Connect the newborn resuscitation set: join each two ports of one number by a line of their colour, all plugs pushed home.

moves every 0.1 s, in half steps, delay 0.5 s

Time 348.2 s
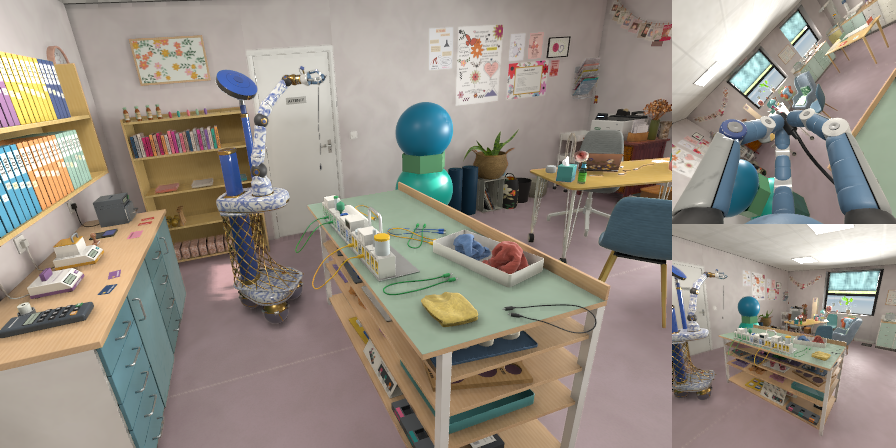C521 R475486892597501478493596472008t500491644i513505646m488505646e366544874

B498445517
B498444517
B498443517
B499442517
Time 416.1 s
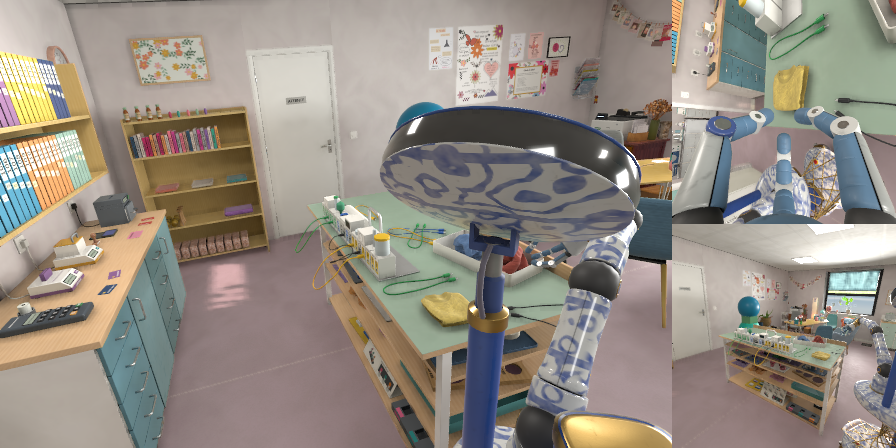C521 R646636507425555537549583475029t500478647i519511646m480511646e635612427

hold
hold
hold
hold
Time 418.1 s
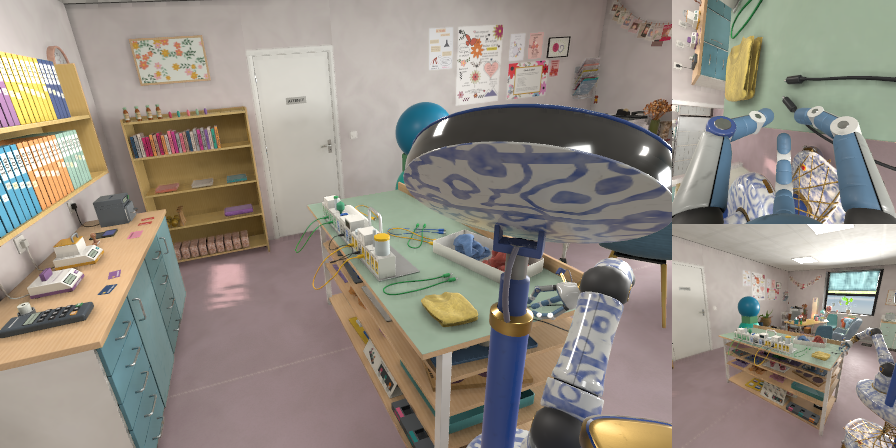C521 R650683508425555536549583475029t500478647i519511646m480511646e644618431

R462524516
R466522516
R476520512500502500500
R485516507
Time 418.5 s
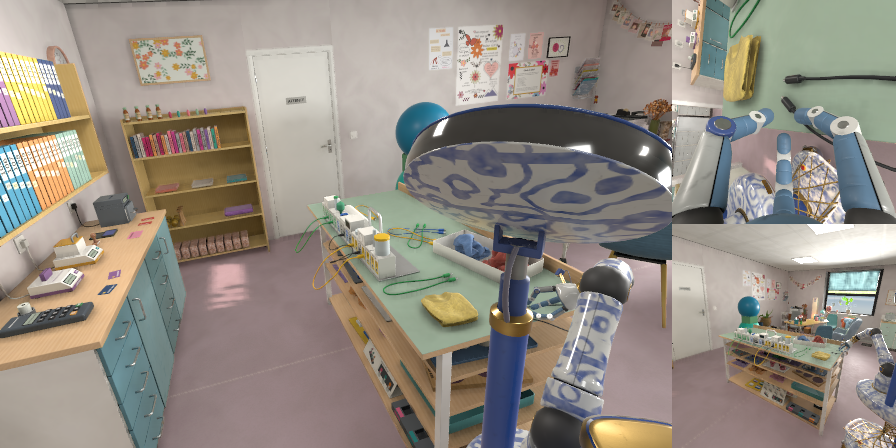C521 R649684508425556536550583475029t500478647i519511646m480511646e644618431

R490516504
R492516503t500503500i498499500m502499500
R496510503t500509500i493496500m507496500
R498508500t500511500i490496501m510496501
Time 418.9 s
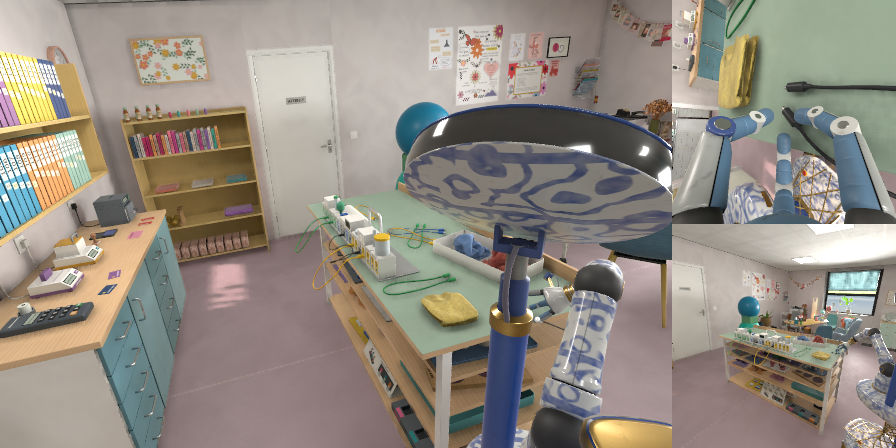C521 R641690512425556537549583474029t500478647i519511646m480511646e642618433

R500508500t500503498i497500499m503500499
Rt500506497i493498497m507498497
R500506500t500505497i492498496m508499496
R500506500m508499497
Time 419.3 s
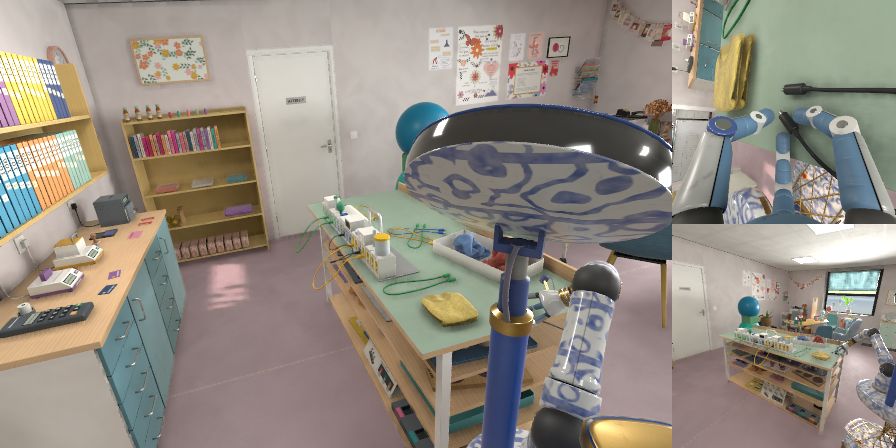C521 R639693512426555537549583474024t500480647i518508646m482508646e641618434

hold
R500506500i493500497
hold
hold
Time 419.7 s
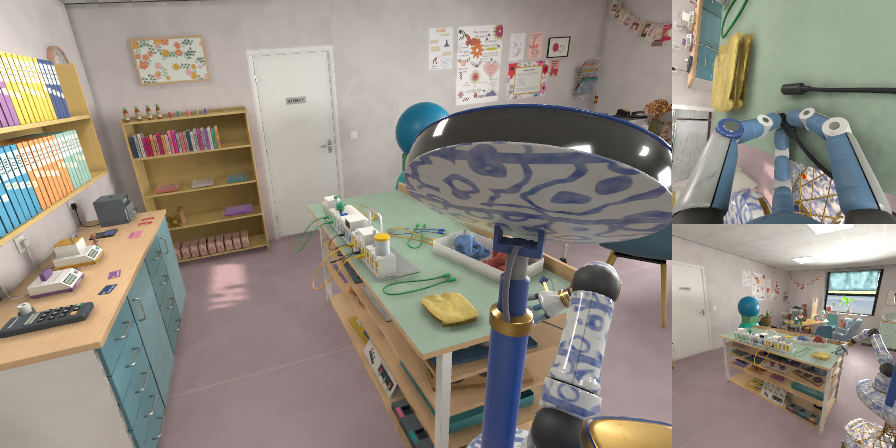C521 R639694513426556537549583474010t500489645i513504645m487504645e641618435

R500502500m507501498
R500498500i493501498
R500482500
R500458500
R498426502502500500500i492498497m508499497
R497400505506502501500t500501500i492498496m508498496
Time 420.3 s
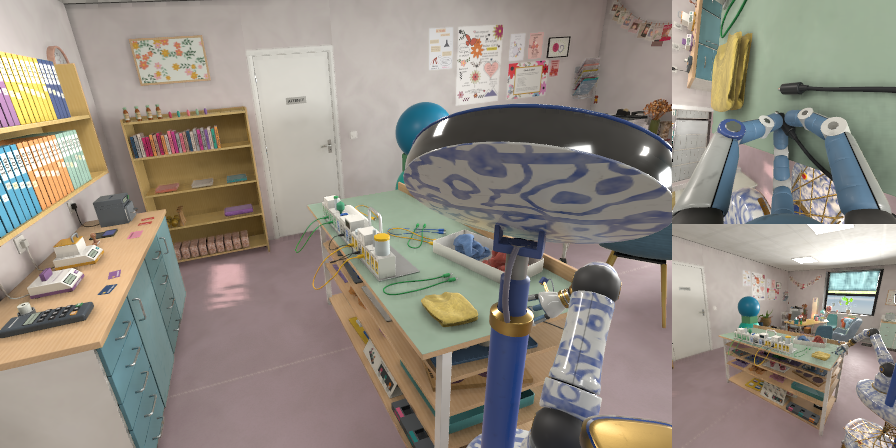C521 R639694513426556537549583474008t500490645i512503645m487503645e641619435

R495386507513502504500
R493380509519504507500
R492378511524506510500
R489378510526506510500
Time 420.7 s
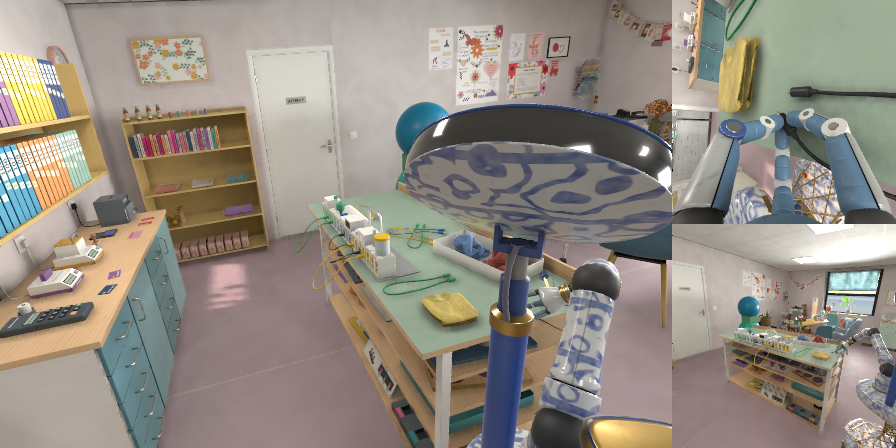C521 R639688513426556537549583474008t500491644i512505646m487505646e640617434

R490378512528506510500
R490378514528506510500
R490380514528506508500
R488380514528508508500
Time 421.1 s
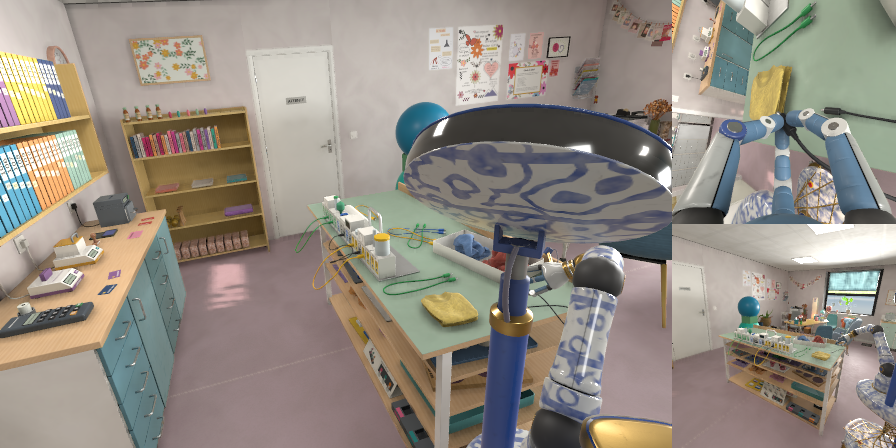C521 R638662515425549545546587482008t500491644i512504645m487505645e636610427

R488378514528510508500
R490378514528510508500
R490380514528510508500
R490378514526510508500
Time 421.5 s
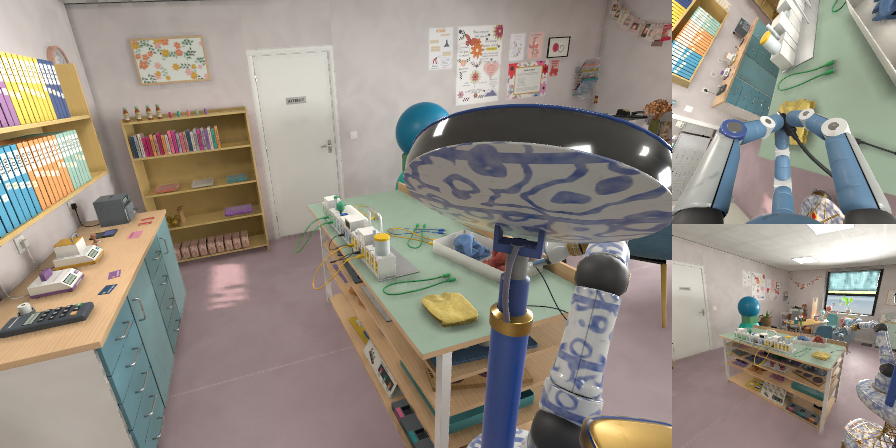C521 R636639517425536555541591496008t500491644i512504645m487505645e632604420

R490378514526510508500
R492380513528512508500
R494378511527512506500
R494380511527512506500m508499496
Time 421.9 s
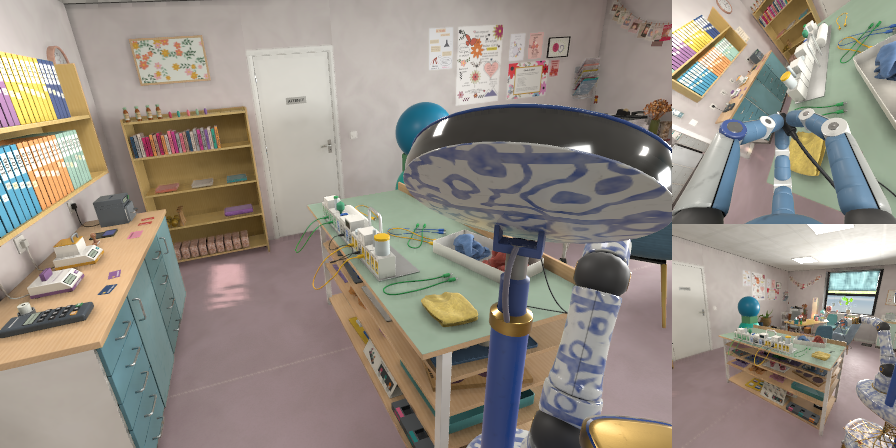C521 R634608521428519567537592513008t500491644i512504645m487504645e629600416

R495388509525514506500
R497400505523514506500
R498416502521512505500i492499497
R502432502519510505500
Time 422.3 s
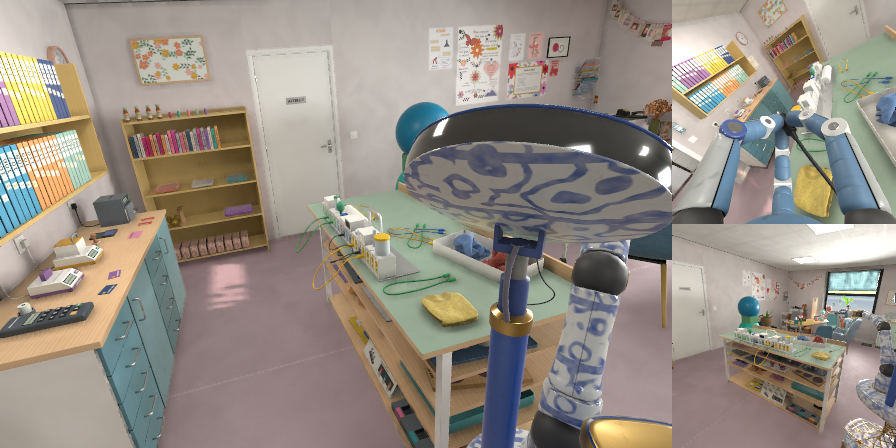C521 R632585524433505574534590526008t500491644i512504645m487504645e627599414

R502440500519512505500
R501440496519512505500
R496440490519512503500i492498496
R493438485517510503500
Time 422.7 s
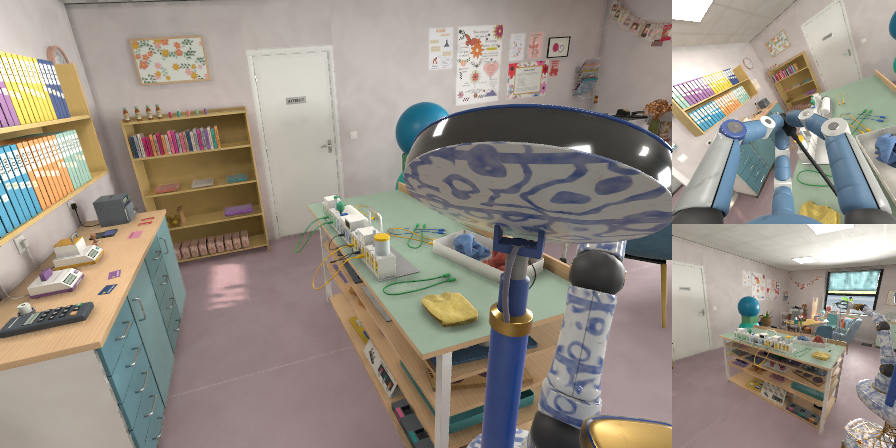C521 R631560525440489579535585538008t500491644i512504645m487505645e626599415

R483430468517510503500
R477426457515510504500
R475436458512508502500
R481454469508506501500m509499496
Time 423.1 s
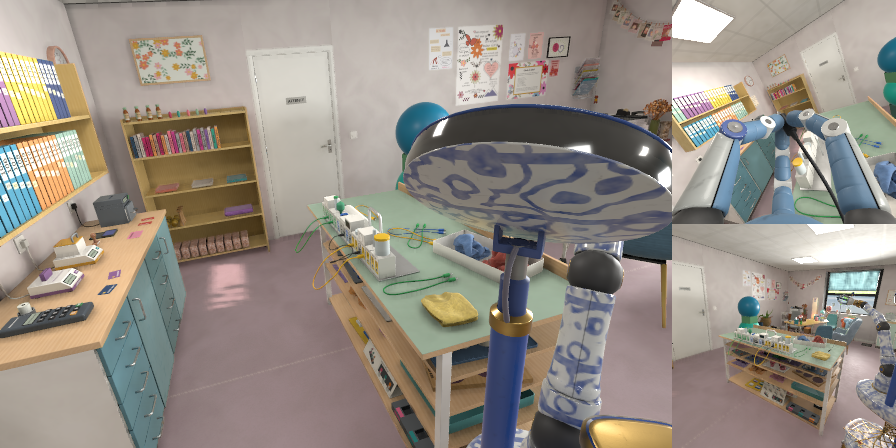C521 R631544525448475581536580548008t500491644i512505646m487505645e624599415

R491476485504504501500
hold
Rt500499500
R500500500
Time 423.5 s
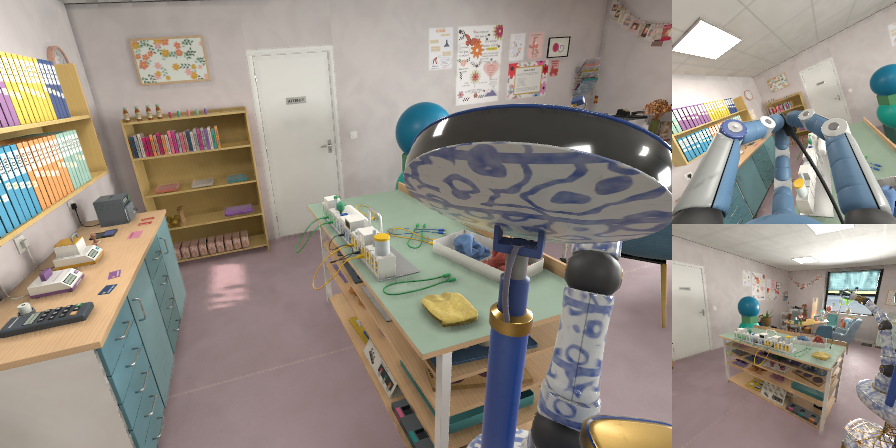C521 R628528518454465582539575554008t500491644i512505645m487505645e620596411

hold
Rt500501500
hold
Rt500502499i493498497m507498497
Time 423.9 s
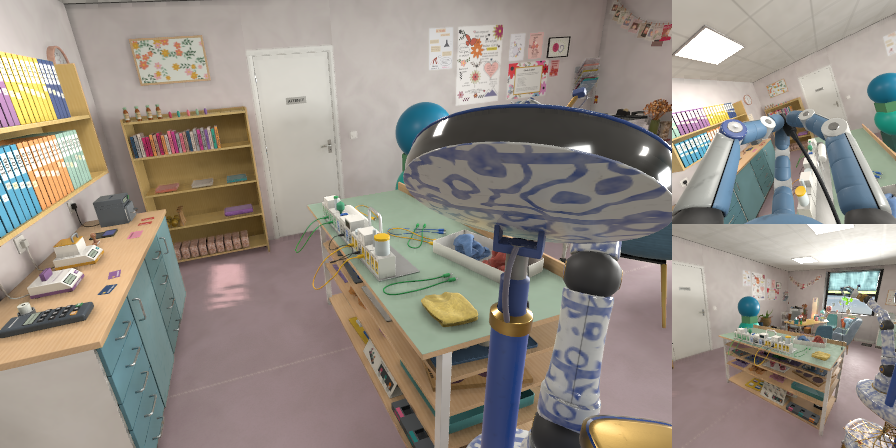C521 R626524515456462582540574555008t500491644i512505645m487505645e618594407

hold
hold
Rm508499497
hold
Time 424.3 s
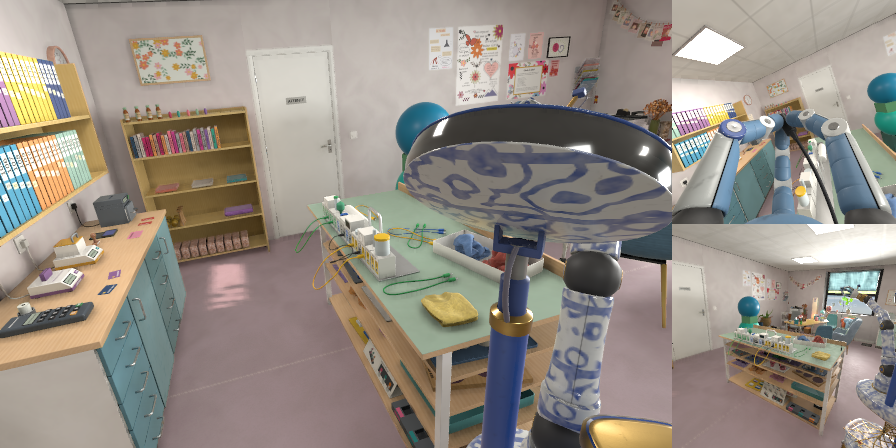C521 R626524515456462582539574555008t500491644i512505645m487505645e618594407

Rt500501500
hold
hold
Ri493499497
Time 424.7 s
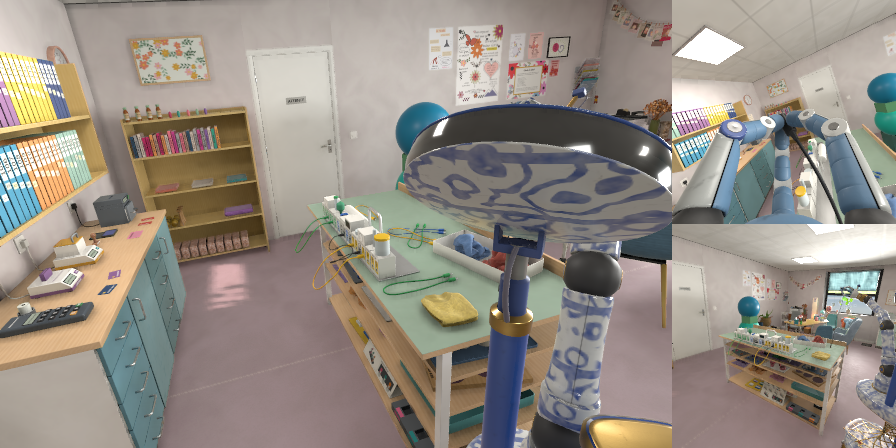C521 R626524515456462582539574555008t500491644i512505645m487505645e618594407

hold
hold
hold
hold
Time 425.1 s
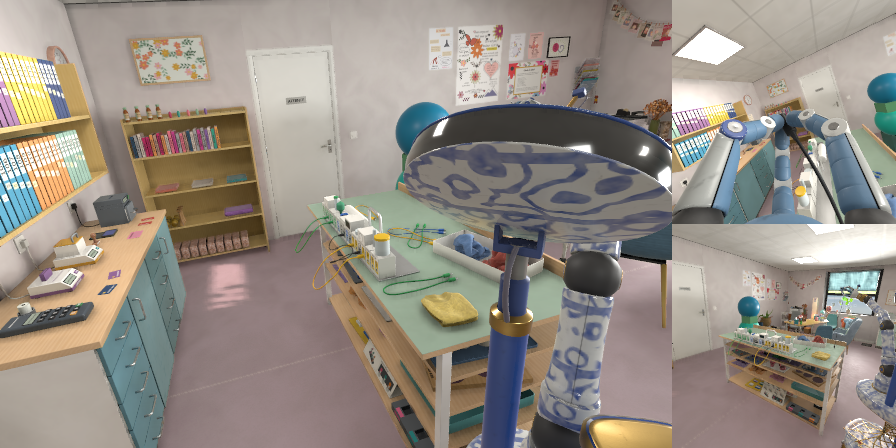C521 R626524515456462582539574555008t500491644i512505645m487505645e618594407

hold
hold
hold
hold
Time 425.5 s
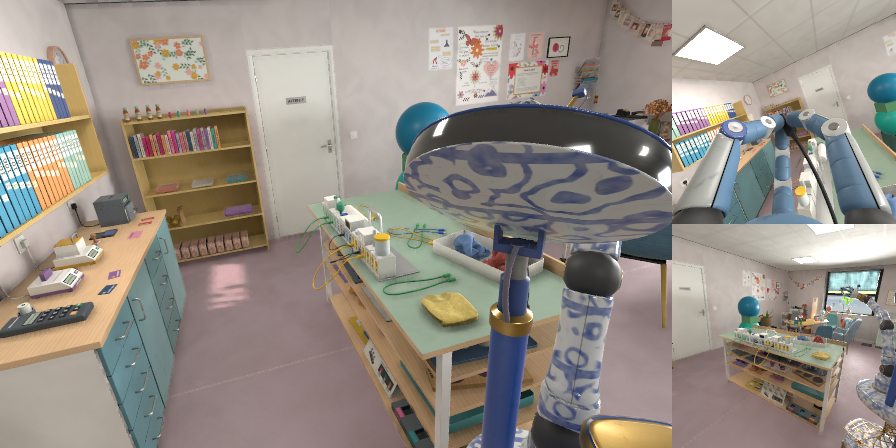C521 R626524515456462582539574555008t500491644i512505645m487505646e618594407

hold
Rm509499496
hold
hold
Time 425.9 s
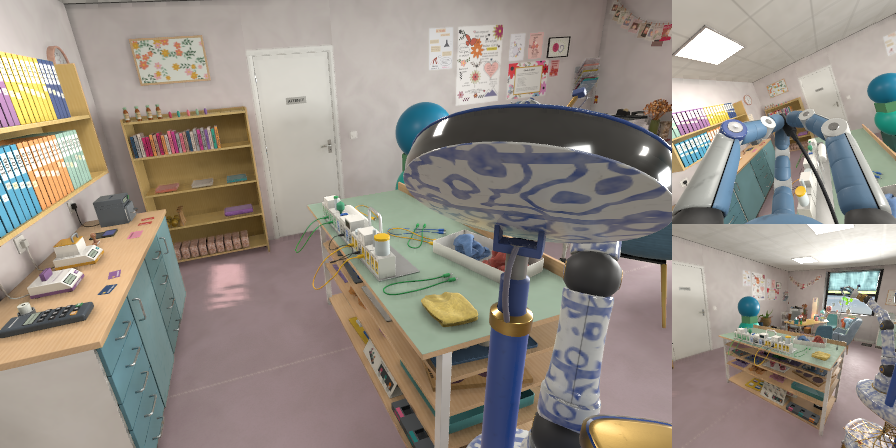C521 R626524515456462582539574555008t500491644i512505645m487505646e618594407

hold
hold
hold
hold
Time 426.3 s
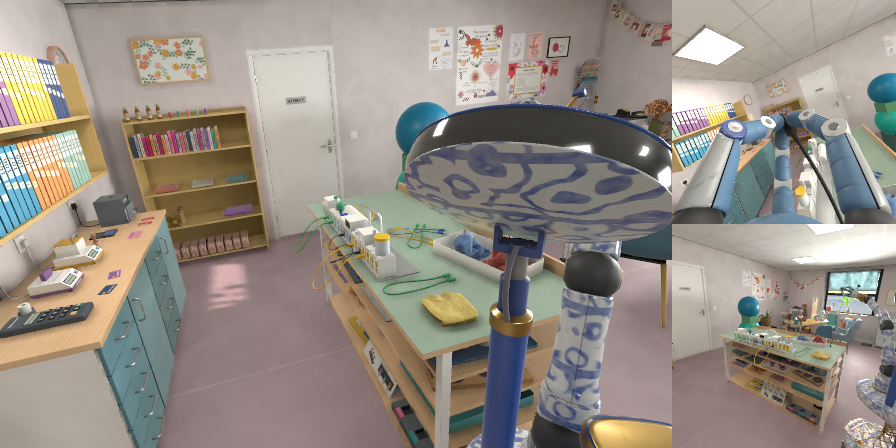C521 R626524515456462582539574555008t500491644i512505645m487505645e618594407

hold
hold
hold
hold
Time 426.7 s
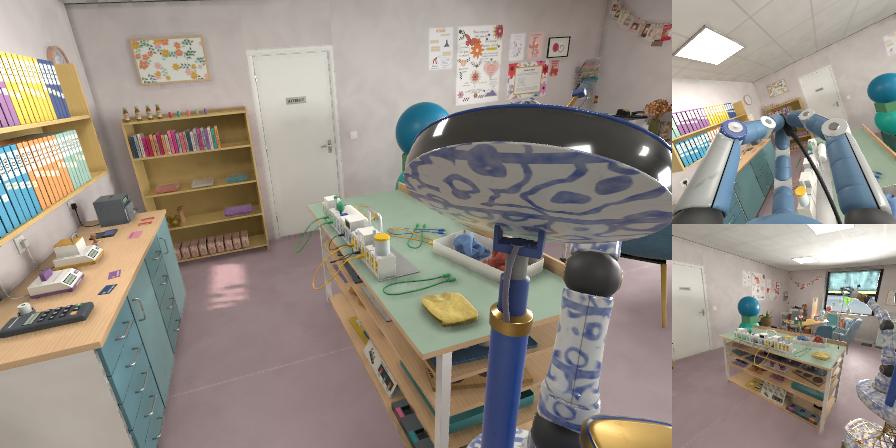C521 R626524515456462582539574555008t500491644i512505645m487505645e618594407

Ri492499497
hold
hold
Rm509499496
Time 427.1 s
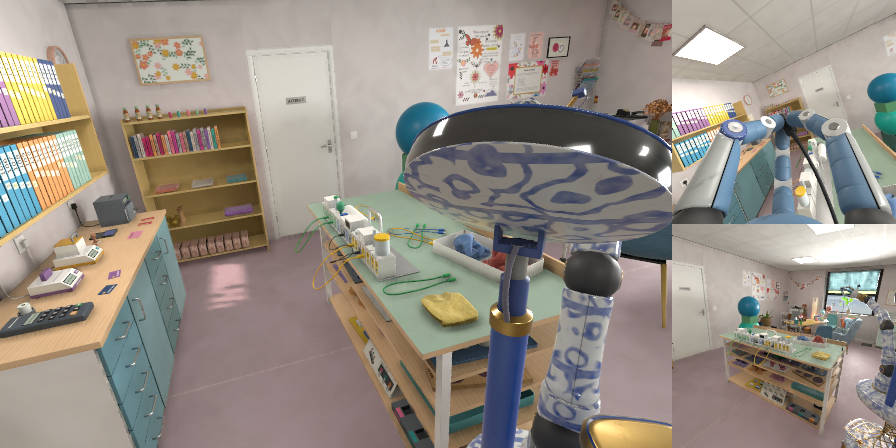C521 R626524515456462582539574555008t500491644i512505645m487505645e618594407

hold
B500502499
B500504498
Ri492498496 B500506497
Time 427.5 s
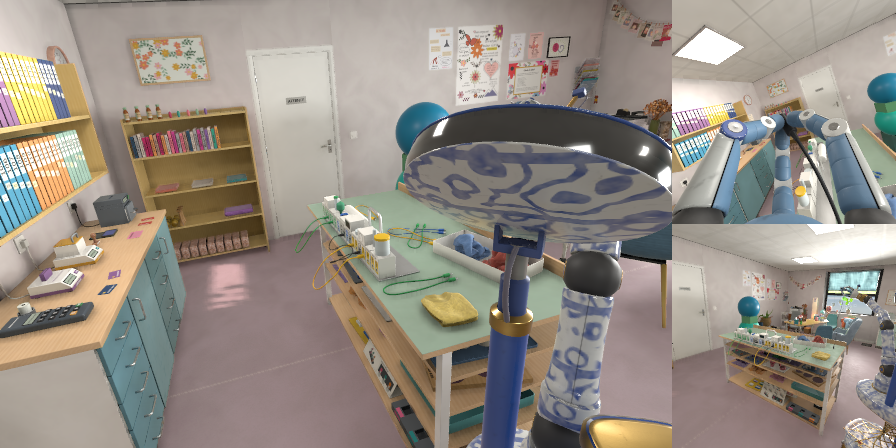C521 R626524515456462582539574555008t500491644i512505646m487505645e618594407

B500508497
B499511496
B499513494
B500515493
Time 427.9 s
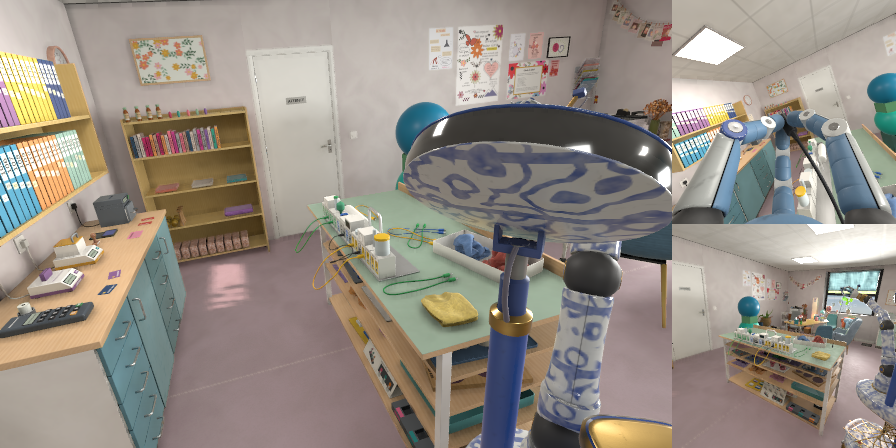C521 R626524515457462582540574555008t500491644i512505646m487505645e617594407

B500517492
B499519492
B499521491
B500523490
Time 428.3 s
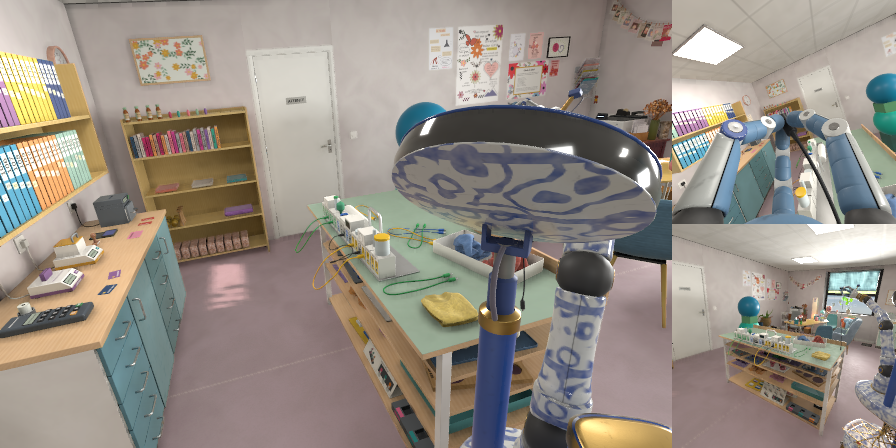C521 R623524515457462582540574554008t500491644i512505645m487505645e614594408

B500525488
Rm509500496 B499527488
B499529487
B499531486
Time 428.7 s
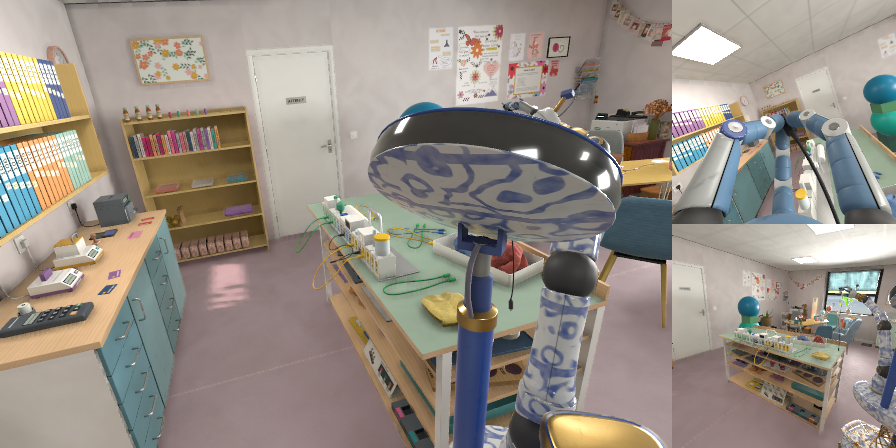C521 R619524516459462583542574553008t500491644i512505645m487505645e608594409

B499533485
Rt500499500m509499496 B499535485
B500537484
B500538483
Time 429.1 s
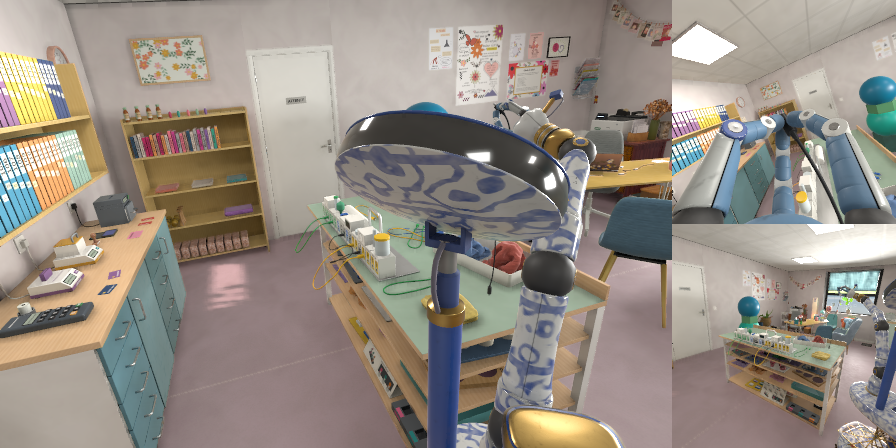C521 R613524517462462585543574552008t500492644i512505645m487506645e598594411

Rt500501499i493498497m507497497 B499540482
B499542481
B499543481
Rm508499497 B499544480
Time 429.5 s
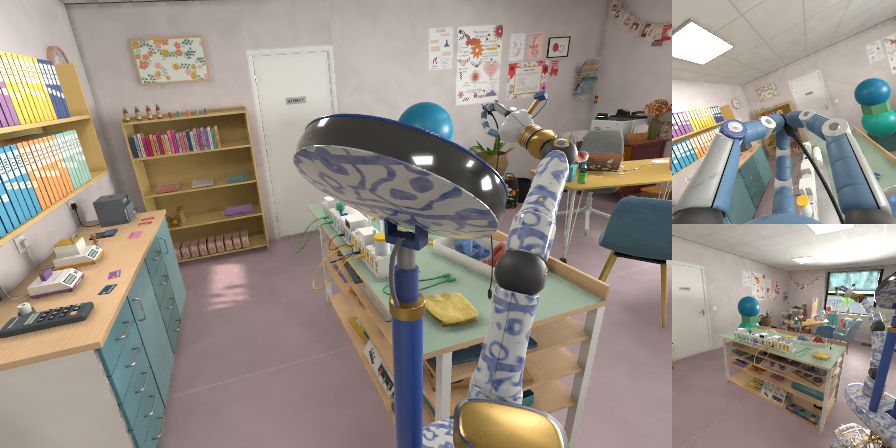C521 R605524519466462586546574550008t500491644i512505645m487506645e586594413

B499546480
B500548479
Rt500501500 B500549478
B499549478
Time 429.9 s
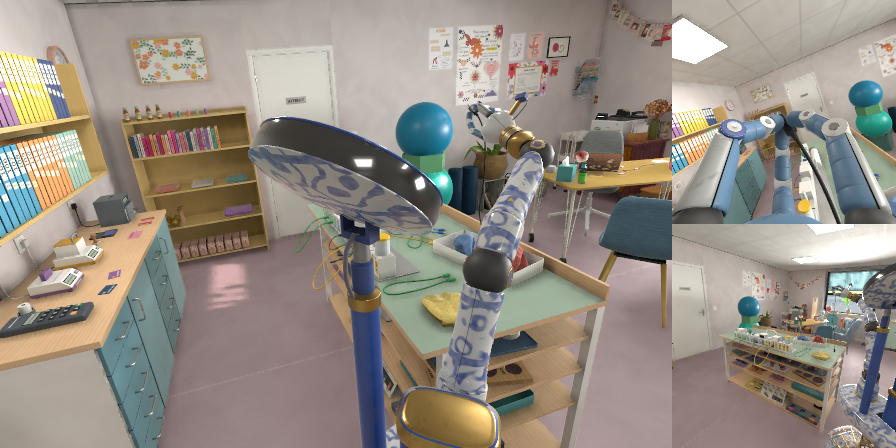C521 R596524522471462588549574547008t500491644i512505645m487505645e571594418

B499551478
B499552477
B499553476
B499554476
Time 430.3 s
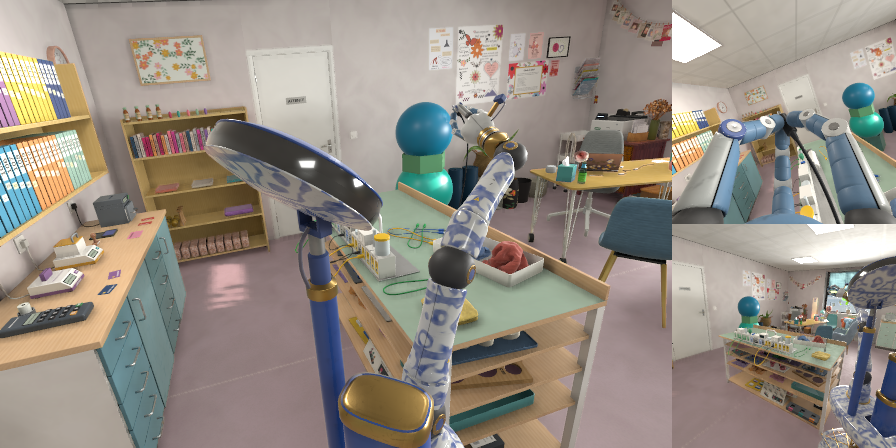C521 R587524526476462590551574544008t500491644i512505645m487505645e555594423

B500555475
B500556475
B499557475
B499557475
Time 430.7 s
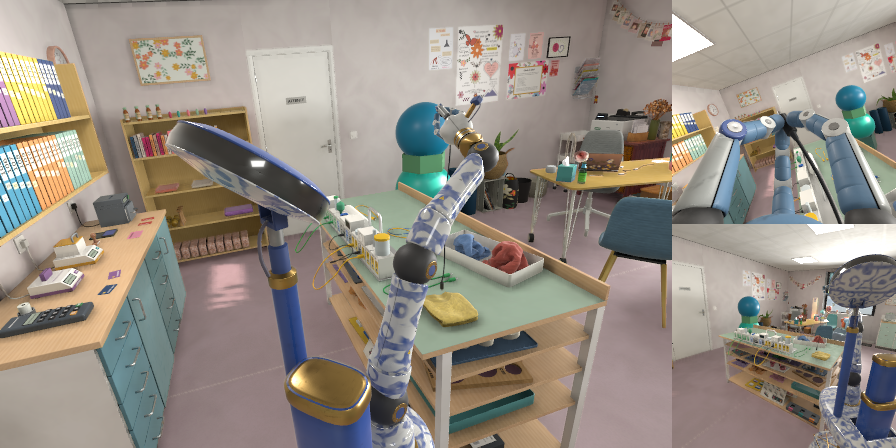C521 R575524532483462591554574540008t500491644i512505645m487505646e536594431

B499557474
B499558474
B499559474
B500559474
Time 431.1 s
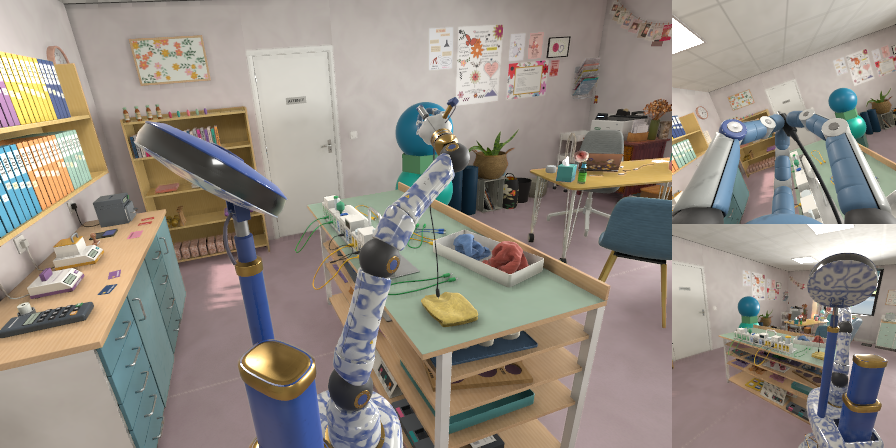C521 R563524539490462592557574536008t500491644i512505645m487505646e518594441

B500559473
B499559473
B499560474
B499560474
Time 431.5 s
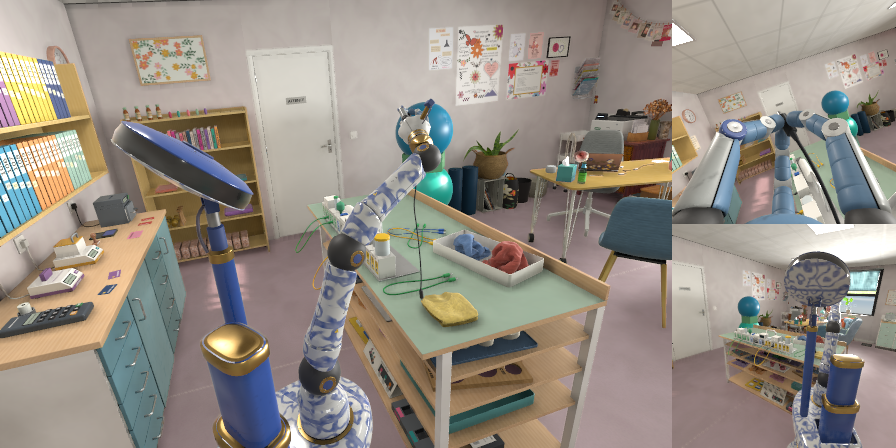C521 R552524546498462593560574531008t500491644i512505645m487505646e499594452

B500560474
B500559473
B499559473
B499559474
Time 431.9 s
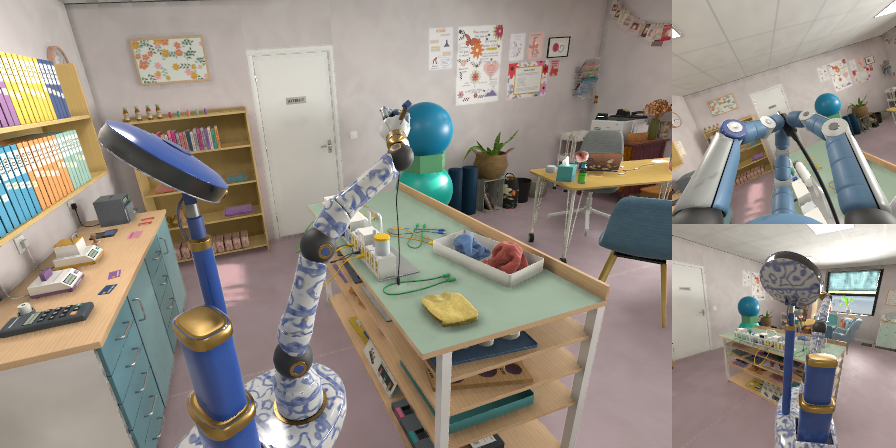C521 R541524555505462593562574526008t500491644i512505645m487505646e480594466

B499558474
Rm509499497 B499558474
B499557475
Rm509499496 B500557475
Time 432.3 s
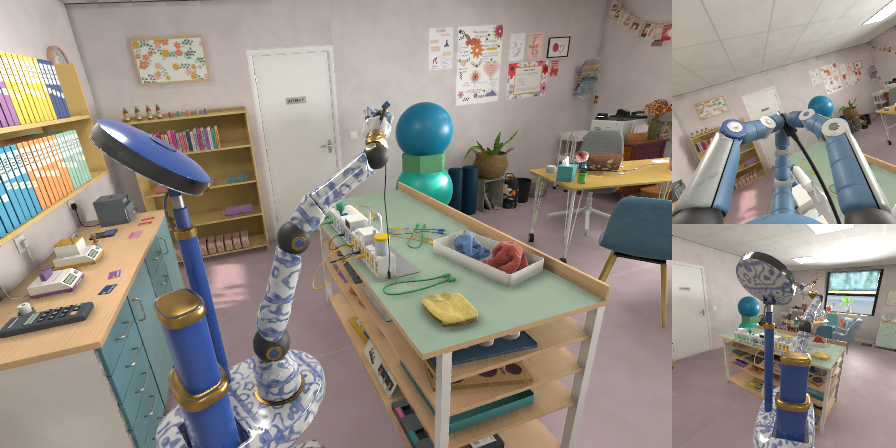C521 R531524564512462592564574522008t500491644i512505645m487505646e463594481

B500556475
B499555475
B499554476
B499554476
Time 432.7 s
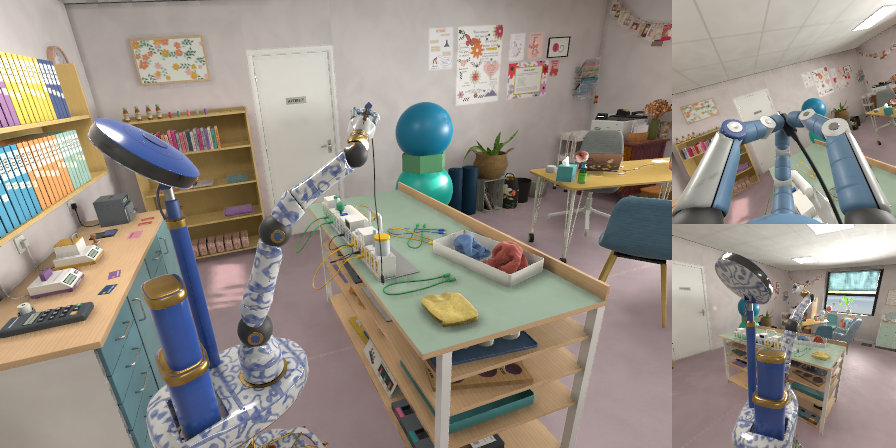C521 R521524575520462590566574516008t500491644i512505645m487505646e447594497

B499553477
B499551477
B500550478
B500549478
